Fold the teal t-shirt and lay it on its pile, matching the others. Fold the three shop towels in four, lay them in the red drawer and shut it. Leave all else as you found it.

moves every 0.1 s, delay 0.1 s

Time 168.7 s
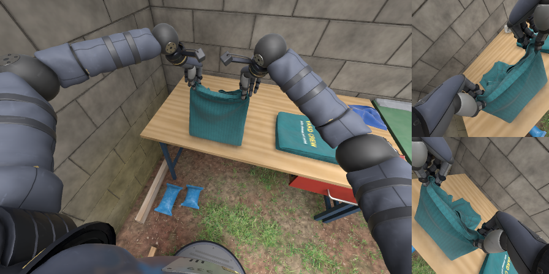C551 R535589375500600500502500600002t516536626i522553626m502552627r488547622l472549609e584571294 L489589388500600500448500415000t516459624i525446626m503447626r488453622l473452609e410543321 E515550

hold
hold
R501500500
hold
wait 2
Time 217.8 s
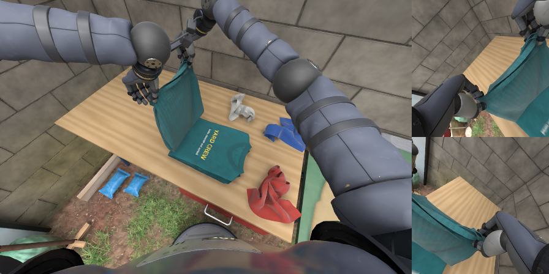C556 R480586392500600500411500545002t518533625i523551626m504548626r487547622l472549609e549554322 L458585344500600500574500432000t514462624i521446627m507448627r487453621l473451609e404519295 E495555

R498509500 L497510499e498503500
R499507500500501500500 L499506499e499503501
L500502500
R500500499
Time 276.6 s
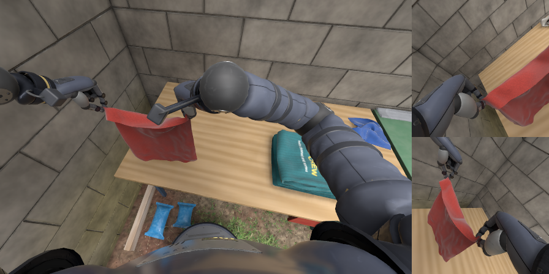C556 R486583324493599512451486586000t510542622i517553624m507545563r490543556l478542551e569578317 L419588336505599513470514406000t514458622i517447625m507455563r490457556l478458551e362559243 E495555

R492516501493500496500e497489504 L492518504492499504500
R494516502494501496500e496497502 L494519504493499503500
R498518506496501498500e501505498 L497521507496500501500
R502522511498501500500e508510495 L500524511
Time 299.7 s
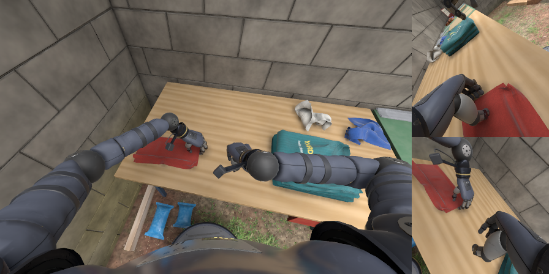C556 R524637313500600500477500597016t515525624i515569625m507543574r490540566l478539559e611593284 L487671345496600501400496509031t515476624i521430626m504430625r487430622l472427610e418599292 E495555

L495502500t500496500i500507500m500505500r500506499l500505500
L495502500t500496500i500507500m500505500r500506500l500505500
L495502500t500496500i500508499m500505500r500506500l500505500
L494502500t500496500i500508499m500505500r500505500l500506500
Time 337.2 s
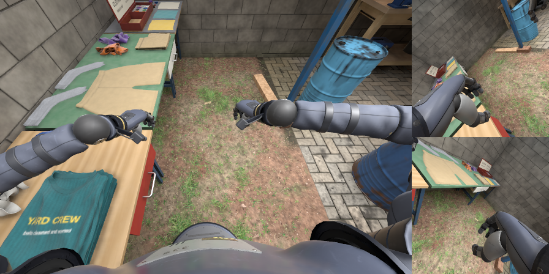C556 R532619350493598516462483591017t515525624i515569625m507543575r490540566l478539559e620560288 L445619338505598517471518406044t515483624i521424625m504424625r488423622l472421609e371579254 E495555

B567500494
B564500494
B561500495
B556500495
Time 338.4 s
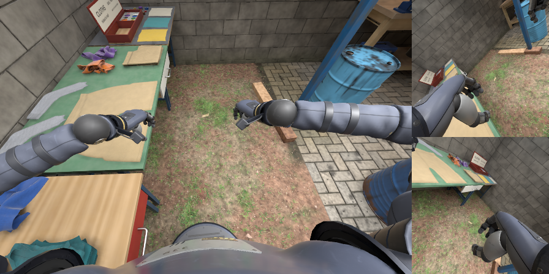C556 R532619349493599516462483591017t515525624i515569625m507543575r490540566l478539559e620560291 L445619337505599516471517406044t515483624i521424625m504424625r488423622l472421609e371579257 E495555

B500500517
B501500525
R498501502 L498501501 B501500531
B501500537
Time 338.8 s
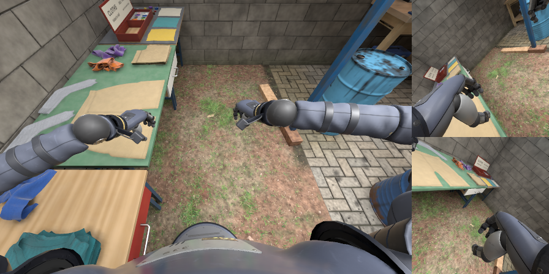C556 R532619350493598516462483591017t515525624i515569625m507543575r490540566l478539559e620560290 L445619338505598517471517406044t515483624i521424625m504424625r488423622l472421609e371579259 E495555

B502500543
B502500549
B502500554
B502500559
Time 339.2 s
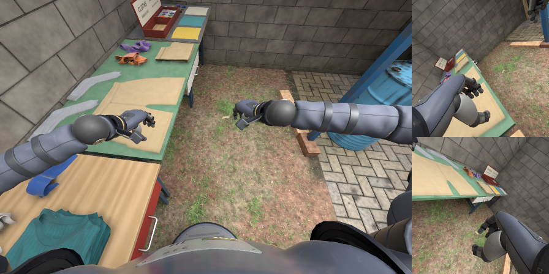C556 R532619350493598516462483591017t515525624i515569625m507543575r490540566l478539559e621560289 L445619337505598517471518406044t515483624i521424625m504424625r488423622l472421609e371579260 E495555

R499500500 L499500500 B502500563
B502500568
B502500572
B502500575
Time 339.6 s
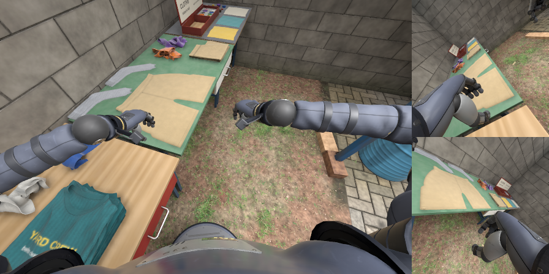C556 R532619350493598516462483591017t515525624i515569625m507543575r490540566l478539559e621560288 L445619337505598517471517406044t515483624i521424625m504424625r488423622l472421609e372579261 E495555

B503500577
B503500580
B503500582
R499499500 B503500583
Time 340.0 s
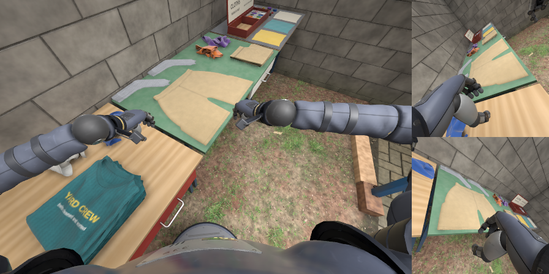C556 R532619350493598516462483591017t515525624i515569625m507543575r490540566l478539559e621560288 L445619337505598517471517406044t515483624i521424625m504424625r488423622l472421609e372579261 E495555

L499500499 B503500583
B503500583
B503500583
B502500581
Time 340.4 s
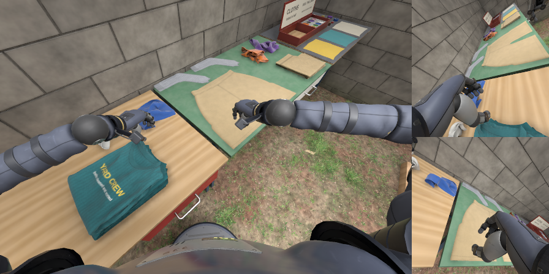C556 R531619350493598516462483591017t515525624i515569625m507543575r490540566l478539559e621560288 L444619337505598517471517406044t515483624i521424625m504424625r488423622l472421609e372579261 E495555

B502500579
B503500577
B503500574
B502500570
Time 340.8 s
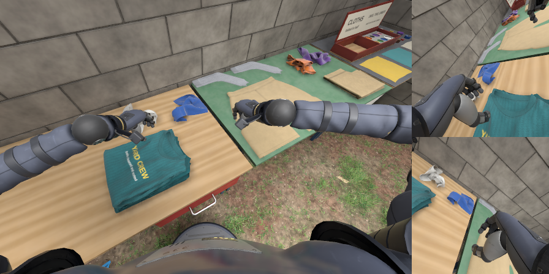C555 R531619350493598516462483591017t515525624i515569625m507543575r490540566l478539559e621560289 L444619337505598517471518406044t515483624i521424625m504424625r488423622l472421609e372579261 E495555

L501500500 B502500565
R501500499 B502500561
R501500499 B502500556
B502500551
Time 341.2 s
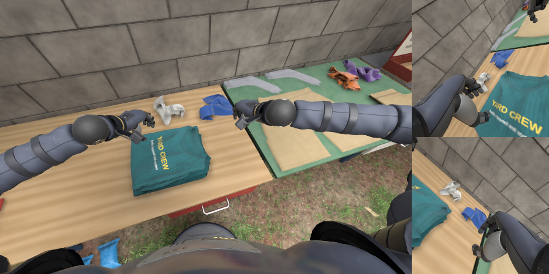C556 R532619350493598516462483591017t515525624i515569625m507543575r490540566l478539559e621560289 L445619337505598517471518406044t515483624i521424625m504424625r488423622l472421609e372579260 E495555

B502500545
R501500500 B502500539
L501499500 B501500533
B501500526
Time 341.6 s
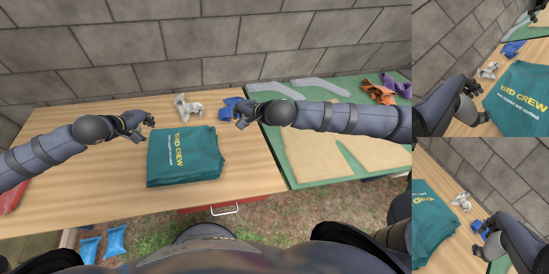C556 R532619350493598516462483591017t515525624i515569625m507543575r490540566l478539559e620560290 L445619337505598517471518406044t515483624i521424625m504424625r488423622l472421609e371579258 E495555

B501500519
R501500499 L501500500 B501500512
B500500506
R501500500 L501500500
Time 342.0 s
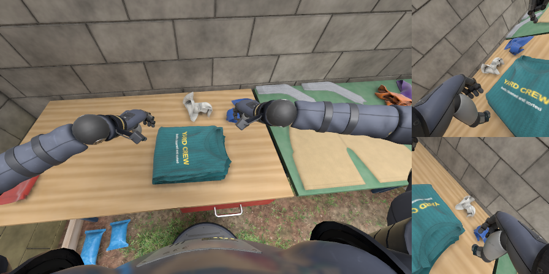C556 R532619350493598516462483591017t515525624i515569625m507543575r490540566l478539559e620560291 L445619337505598517471518406044t515483624i521424625m504424625r488423622l472421609e371579257 E495555

hold
hold
hold
hold
Lt500502500i499497501m500502499
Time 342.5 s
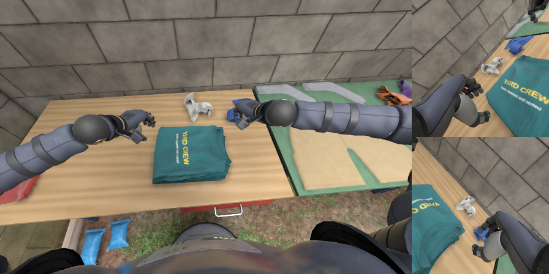C556 R532619350493598516462483591017t515525624i515569625m507543575r490540566l478539559e620560292 L445619337505598517471518406044t515483624i521424625m504424625r488423622l472421609e371579257 E495555

Lt500510501i498488502m500516490r500508498l501504500
Lt500520501i496478501m501526475r501527482l504523494
Lt500522500i495478498m502527459r502534462l506536477
Lt500519497i496484496m501516465r502525451l505533457
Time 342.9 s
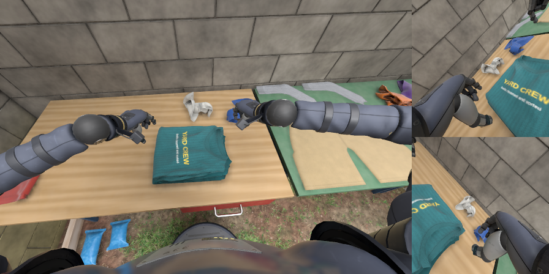C556 R532619350493598516462483591017t515525624i515569625m507543575r490540566l478539559e619560292 L445619337505598517471518406057t515498626i518405627m505446607r488444610l475437606e371579257 E495555

Lm501506477r501510468l502515462
Ll500502477
Lm500500495l500499492
Lt500501500m500500498r500499496l501500496
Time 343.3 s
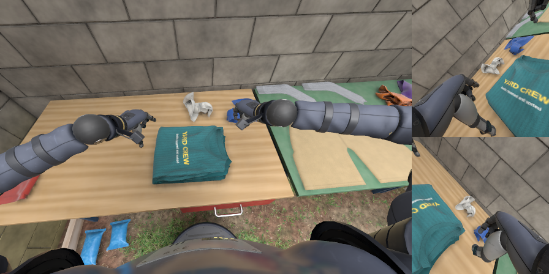C556 R532619350493598516462483591017t515525624i515569625m507543575r490540566l478539559e620560291 L445619337505598517471518406068t515511623i515399625m506457576r490461570l478461563e371579257 E495555

Rt500502500i500498500 Lt500492501i500503500
R498500503501498499500t500505499i500495499m499500499 L502500504500502500500t500483501i500511500
R496501507502495499500t500501500i500499500m499500500 L505500509500504501500t500485501
R494502512503492499500t500506499i500494499m500500499r500500499 L509501514501506502500t500488500i500507499
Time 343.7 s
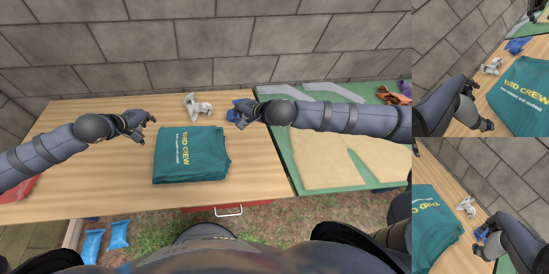C555 R531619351493598517459482590012t515527623i515566625m506543574r490540566l478539559e619560292 L446619339506598517469518406053t515500624i515407627m506457574r490460567l479461560e371579258 E495555

R493502516504490498500t501516496i502484495m500500497r500500497l501500498 L511502518501508502500t500486500i500509499
R492502518505489497500t500500501i500499500m500501500r500501500l501500500 L512502520501509502500t500486500i500512500
R492501518505488498500t499494502i499506502m500500501r500500501 L512501521501509502500t500488500i500512500
R492501517505488498500m500500502 L511501520501509502500t500491500i500512500
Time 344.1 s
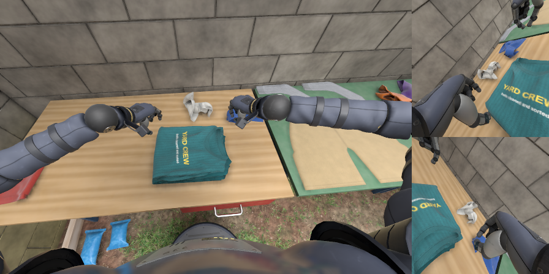C556 R528620358494597522445478581003t516534623i516559623m506544573r490540565l479539559e617560295 L451620347504598517458517411031t515484624i515420625m506457574r490460567l479461560e375581265 E495555

R492502517505489498500 L512501520502509502500t500492500i500512500
R492502517505489498500t500499500 L512501520502509502500t500492500i500510500
R492502517505489497500 L512500520501509502500t501495499i501507499m500500499r500500499l500500499
R492502517505489497500 L512501520501509502500t501500500i499502500m500499500l500500499
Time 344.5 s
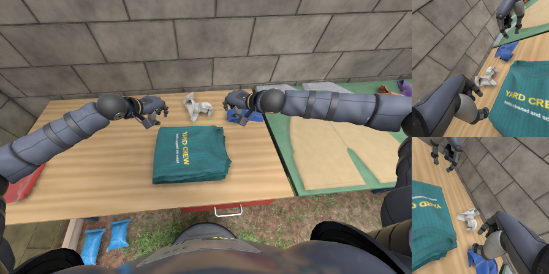C556 R524621366493596528431475568012t515528624i515565625m506543574r490540566l479539559e613559298 L456620356504598518445517418014t515474624i515433626m506457574r490460567l479461560e380582273 E495555

R491502517504488498500e487488513 L512501520501509502500t500496499i500505499
R491501517504488498500e485486514 L511501520501509502500t501486496i502515495m500500498r500499498l500500498
R492501517505489498500e484484514 L511502520501509502500t500499500i500501500m500500501r500499500l500500501
R492502516505489498500e481481515 L512501520502509502500t501494499i501506499m500500499r500500499l501500500e508499509
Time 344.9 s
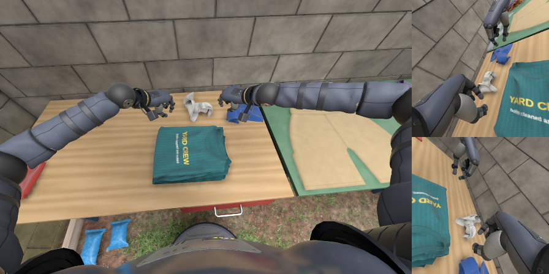C556 R520622373491594533419474553012t515528624i515565625m506543574r490540566l479539559e608555304 L461621365503598519434516427000t516465622i517443623m506456573r490460565l478461558e386581281 E495555

R491502516504489498500e476475517 L512501519502509502500t499507503i498491503m500500501r500500501l500500502e515496517
R491502517504489498500 L512501520501509502500l500500501
R492502518505489497500 L512501521501509502500t499505501r500500501
R493501519506489497500 L511502520501509502500
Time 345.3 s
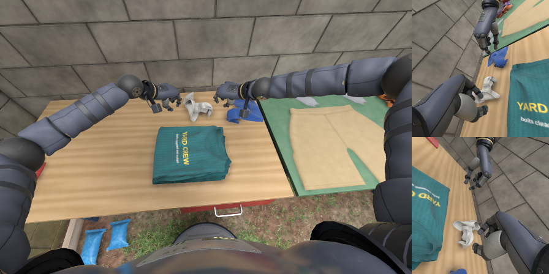C556 R516623381488592537411473537012t515528624i515565625m506543574r490540566l479539559e597543311 L466622374503598521424515437009t515471625i515436625m506456574r490460566l478461560e393580289 E495555

R493501518505489498500e461482513 L511501519501509502500
R492501517504488498500e471497510 L512501519501509502500
R492502516504488497500e480508508 L512500520501509503500
R493503516505489497500e483511507 L512501521501509503500
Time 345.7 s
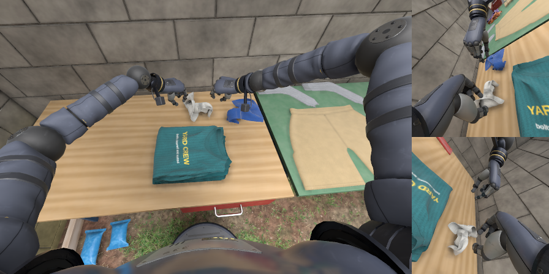C556 R513623389484589542405475518012t515528624i515565625m506543574r490540566l479539559e580535317 L471622383503598521415513449011t515471624i515435626m506456574r490460566l478461560e403579296 E495555

R493503517505489498500e483513506 L512501520502509502500
R493502516504490498500e485514505 L511500518502508501500
R493502512503491498500e488516505 L509501515501507502500
R494500509503493498500e490512504 L507501512501506502500
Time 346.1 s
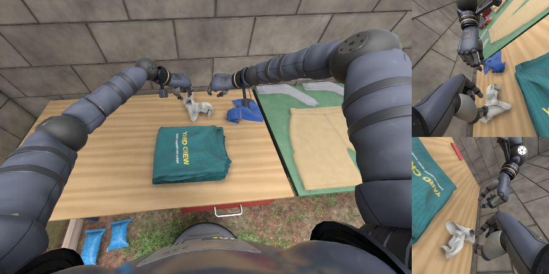C556 R509624396480587545403478501012t515528624i515565625m506543574r490540566l479539559e572540320 L476623391503597522409512461011t515471624i515435626m506456574r490460566l478461560e414577302 E495555

R497501507503495499500e494510502 L505500508501504501500
hold
L500500501
L499500500500500500500
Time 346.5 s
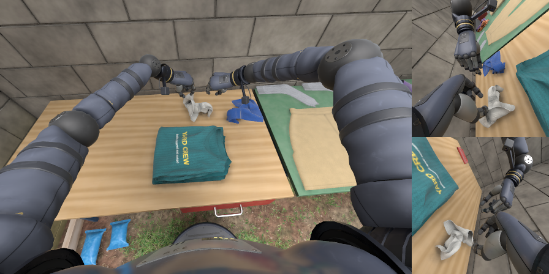C556 R508625399479586546402479494012t515528624i515565625m506543574r490540566l479539559e569545321 L478623394502597523407510465011t515471624i515435626m506456574r490460566l478461560e421576305 E495555

hold
hold
R500503501e499503500 L500503500e500503500
R500509501e499510500 L500510500e500510500
R500517500e500517500 L500517499e500517500
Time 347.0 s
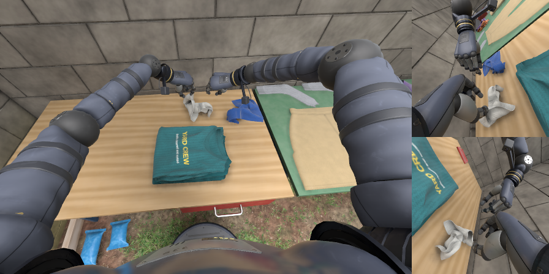C556 R508625399479586546402479494012t515528624i515565625m506543574r490540566l479539559e569545321 L478623394502597523407511465011t515471624i515435626m506456574r490460566l478461560e422576306 E495555

R500522500e500521500 L500522500e500520500
R500525500e500524500 L500525500e501522500
R500523500e500522500 L500523500e501521500
R500518500e500518500 L500518500e500519500
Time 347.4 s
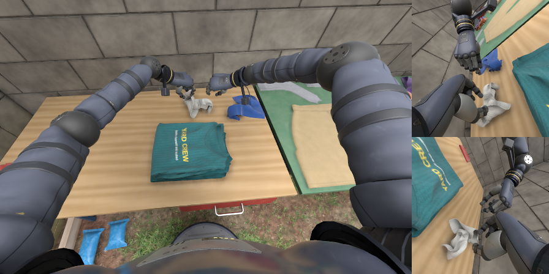C556 R508626399479586546402479494012t515528624i515565625m506543574r490540566l479539559e569546321 L478625394502597523407510465011t515471624i515435626m506456574r490460566l478461560e422577305 E495555

R500517499e500518500 L500516500e500518500
R500518499e500518500 L500518500e500519500
R500520500e500520500 L500520500e500520500
R500519500e500520500 L501520500e500520500
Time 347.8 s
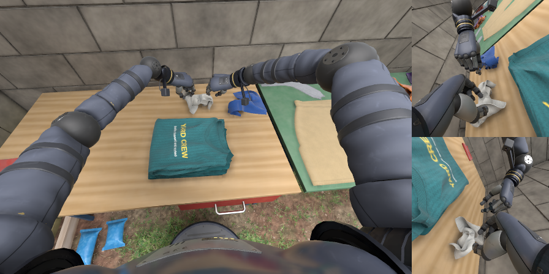C556 R508626399479586546402479494012t515528624i515565625m506543574r490540566l479539559e569546321 L478625394502597523407511465011t515471624i515435626m506456574r490460566l478461560e422577306 E495555

R500519500e500520500 L501520500e500520500
R500520500e500520500 L500519499e500520500
R500518500e500519500 L500517499e500518500
R500513500e500514500 L500514500e499516500
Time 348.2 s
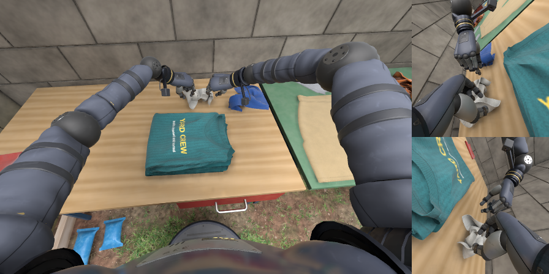C556 R508626399479586546402479494012t515528624i515565625m506543574r490540566l479539559e569546321 L478625394502597523407510465011t515471624i515435626m506456574r490460566l478461560e422577305 E495555

R500507499e501509499 L499508500e498511501
R500502499
hold
hold
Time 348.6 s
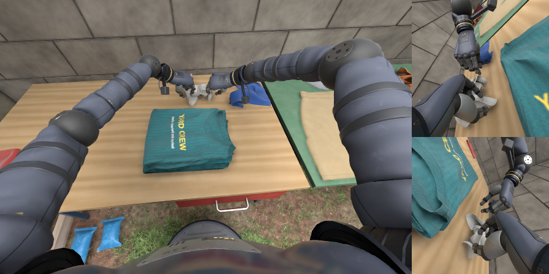C556 R508624399479586546402479494012t515528624i515565625m506543574r490540566l479539559e570544321 L478623394502597523407510465011t515471624i515435626m506456574r490460566l478461560e421576305 E495555

R500501500
hold
R499502501 L501502501
R499504502 L501505501
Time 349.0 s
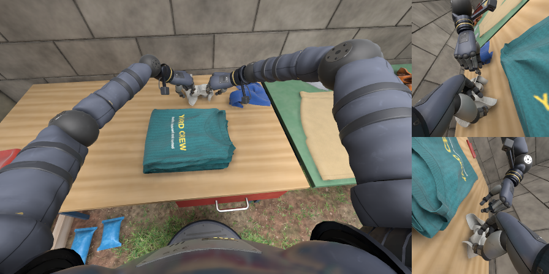C556 R508625399479586546402479494012t515528624i515565625m506543574r490540566l479539559e570545321 L478623394502597523407510465011t515471624i515435626m506456574r490460566l478461560e421576305 E495555

R498507503e498511501 L500508501500500501500
R497510505e496516502 L500512502
R497512507e493517502 L501514503
R497512506e491517501 L501514503e506504500
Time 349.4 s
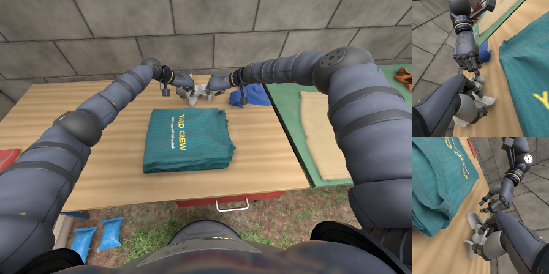C556 R507627401479586546402479494012t515528624i515565625m506543574r490540566l479539559e568549322 L478626395501597523407510465011t515471624i515435626m506456574r490460566l478461560e423577306 E495555

R497512506e491518501 L500513503500500501500e510502502
R497511506e491519501 L500512503
R497512505e490520501 L501514502499500501500
R497513506500500499500e489521499 L500514503
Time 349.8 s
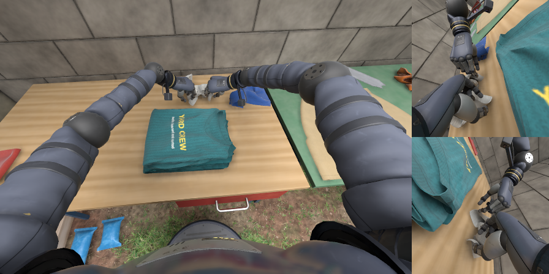C556 R506633403479586546402479494012t515528624i515565625m506543574r490540566l479539559e564557322 L478632396501597523407509465011t515471624i515435626m506456574r490460566l478461560e428578306 E495555

R496512506e487521499 L500513503500500501500
R497510506500500500500e487520497 L500511503
R498507504 L500509502500500501500
R499505502 L501506501
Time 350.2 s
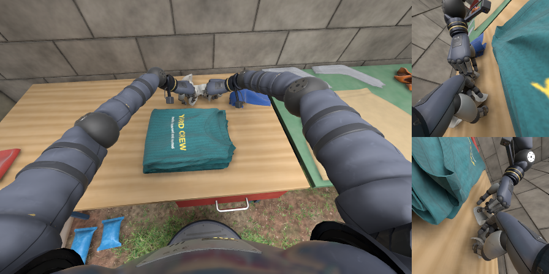C556 R505638406479587546402480494012t515528624i515565625m506543574r490540566l479539559e559565321 L478638398500598522407508465011t515471624i515435626m506456574r490460566l478461560e433579307 E495555

R500503501 L500503500
hold
Rt501499500
Rt501498501
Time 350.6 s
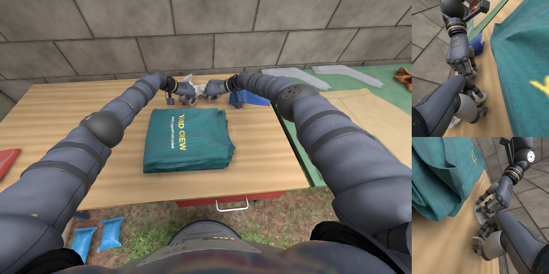C555 R504639407479586546402479494011t514528624i515565625m506543574r490540566l479539559e556568321 L478639398499598522406507465010t514471624i515435626m506456574r490460566l478461560e435579308 E495555

Lt501501501
Rt502498501
Rt502501500i500498500 Lt501498501i500503500
Rt501505500i500495500 L500502501t501495500i501506500
L501502501t501494500
Rt501505500i501495500 L502503501t500493500i500506500
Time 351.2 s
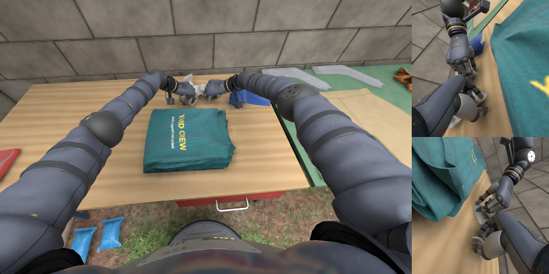C555 R505639407479586546402480494009t514529624i515564626m506543574r490540566l479539559e557568321 L478639398499598522406507465008t515470625i515438626m506456574r490460566l478461560e435579308 E495555

Rt501505500i501495500 L503502501t500494500i500506500
Ri500495500 L503502501t501493499i501506500
Rt501504500i500495500 L503502502t501492499i501506499
Rt501505500i500495500 L503502501i501506499
